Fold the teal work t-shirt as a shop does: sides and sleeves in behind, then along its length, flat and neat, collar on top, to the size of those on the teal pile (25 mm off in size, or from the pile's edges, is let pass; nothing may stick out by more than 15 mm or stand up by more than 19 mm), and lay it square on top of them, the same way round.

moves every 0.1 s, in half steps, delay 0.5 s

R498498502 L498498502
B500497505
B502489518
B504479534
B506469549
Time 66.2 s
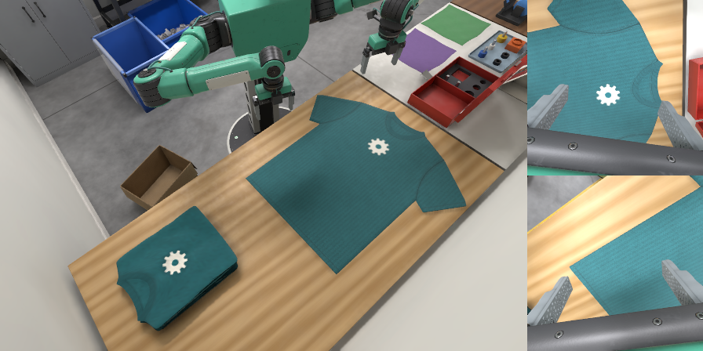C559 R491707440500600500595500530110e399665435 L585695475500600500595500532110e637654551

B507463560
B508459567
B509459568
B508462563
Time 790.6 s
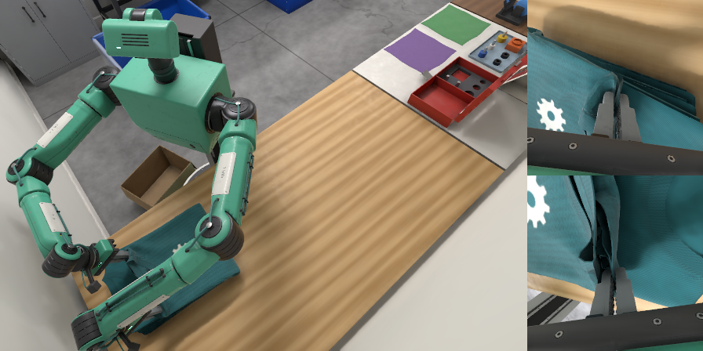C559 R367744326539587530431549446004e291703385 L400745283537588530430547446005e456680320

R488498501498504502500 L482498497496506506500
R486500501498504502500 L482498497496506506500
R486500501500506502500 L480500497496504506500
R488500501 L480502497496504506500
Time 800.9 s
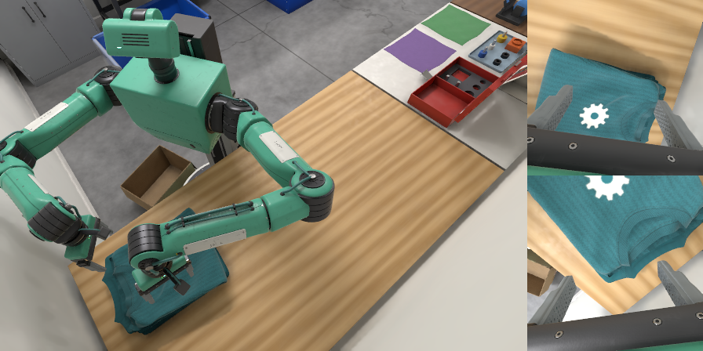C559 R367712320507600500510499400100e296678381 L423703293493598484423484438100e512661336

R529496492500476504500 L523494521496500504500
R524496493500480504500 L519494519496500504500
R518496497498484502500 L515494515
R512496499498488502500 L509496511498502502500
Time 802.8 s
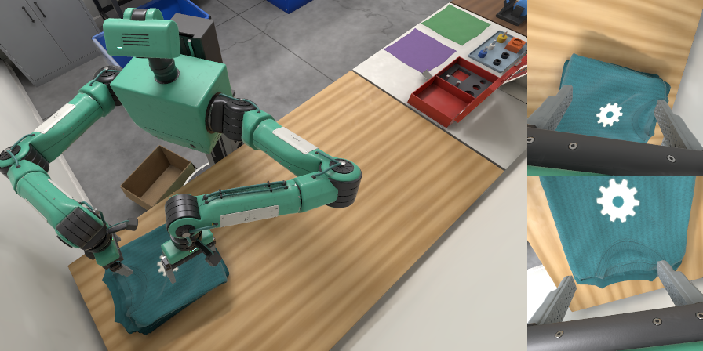C559 R381710316500600500551500414100e311674374 L436699303486596476423474441100e529666346

R458514469
R450520465500498500500
R448528463
R446532463
R448534463
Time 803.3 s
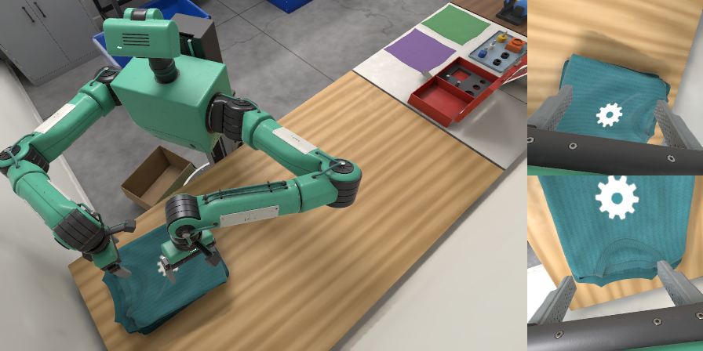C559 R379710314500600500551500414100e310674374 L436699303486596476423474441100e528666346

R450536465
R454538469500498500500
R454540471
R454544471
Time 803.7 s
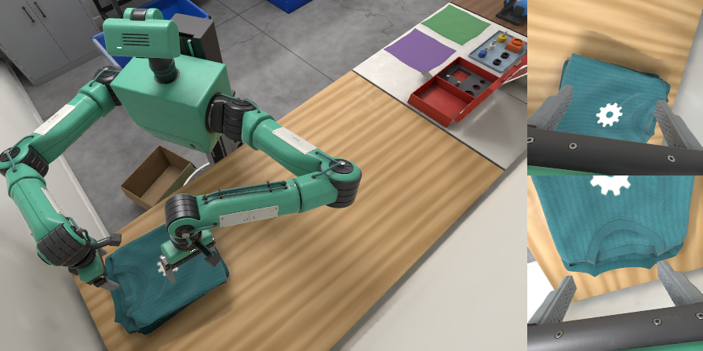C559 R369715306500600500552500415100e308677375 L435699303486596476423474441100e528666346

R456550471
R457556473
R467560482
R479560491
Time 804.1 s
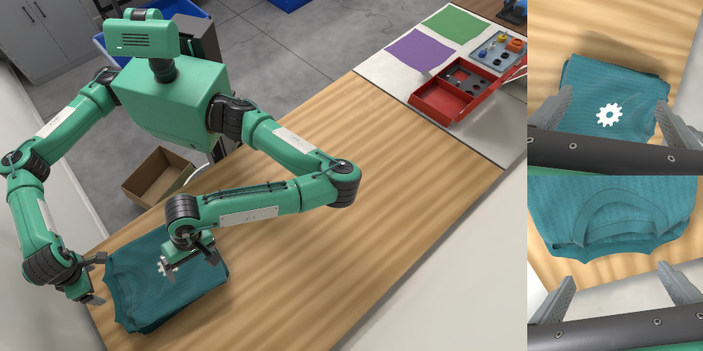C559 R358724298500600500553500415100e307681375 L435699303486596476423474441100e529666346

R490558497
R496552502
R498542504
R500528502
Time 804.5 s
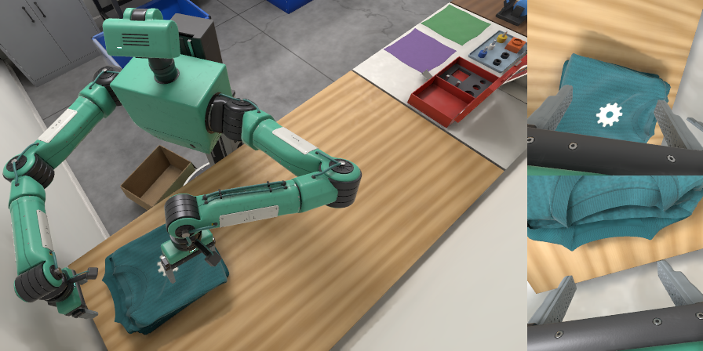C559 R349735291500600501553500415100e307687375 L435699303486596476423474441100e529666346

R500514502
hold
hold
hold
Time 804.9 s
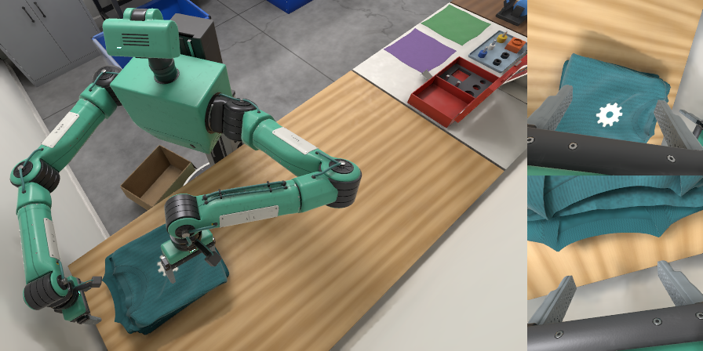C559 R346748290500600501553500415100e307693375 L435699303486596476423474441100e529666346

R498498504
R498502504
R500506504
R500508504
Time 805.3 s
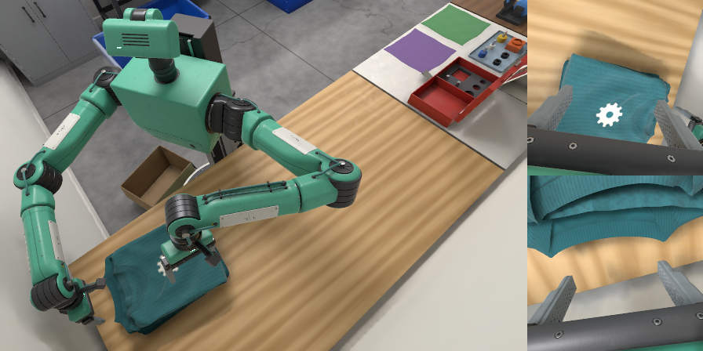C559 R346752290500600500553500415100e307695375 L436699303486596476423474441100e529666346

R500508504
R500508504
R500510504
R498510504
R498510504
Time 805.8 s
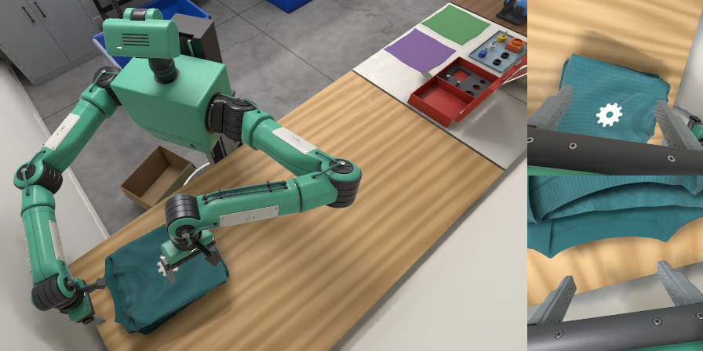C559 R346753290500600500553500415100e307696375 L435699303486596476423474441100e529666346

R498510504
R500510504
R500510504498502500500
R500508504
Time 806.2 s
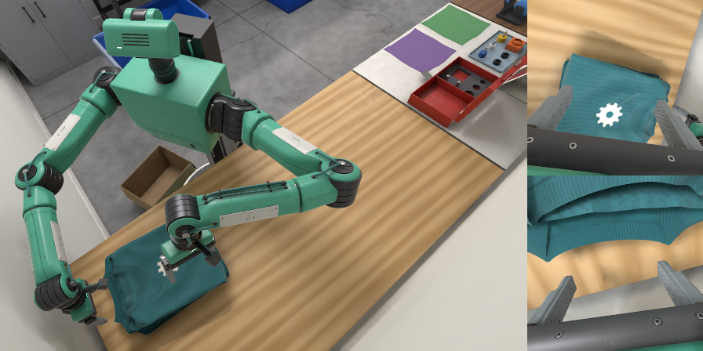C559 R346756290500600500553500415100e307697375 L435699303486596476423474441100e529666346

R498508504
R500508504
R500510504
R500510504
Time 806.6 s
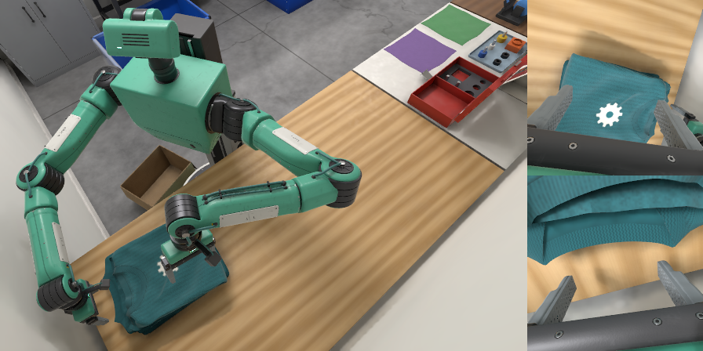C559 R346758290500600500553500415100e307698375 L435699303486596476423474441100e529666346

R498510504
R498508504
R498508504
R500510504
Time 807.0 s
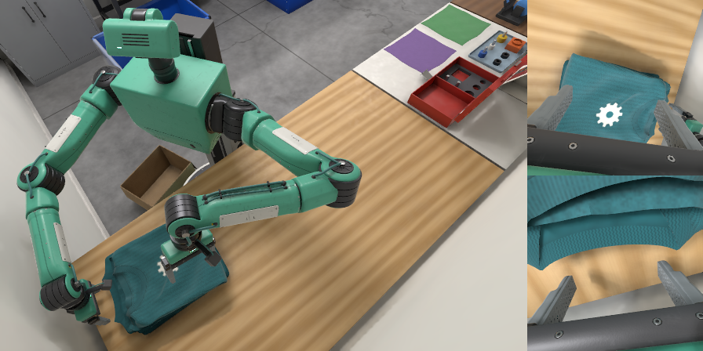C559 R346761291500600500552500415100e307700375 L435699303486596476423474441100e529666346

R500510504
R500508504
R500506504
R500506504
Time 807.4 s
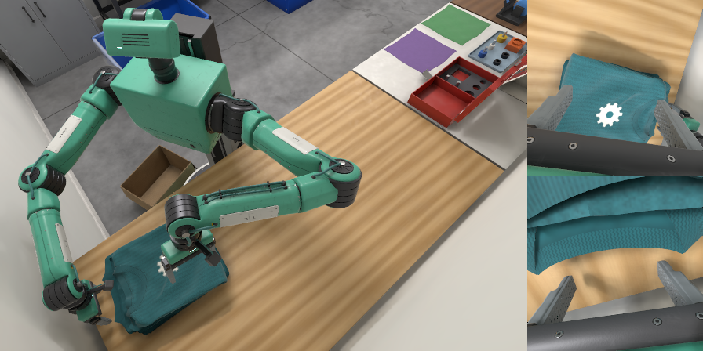C559 R346763291500600500552500415100e306701376 L435699303486596476423474441100e529666346

hold
hold
hold
hold
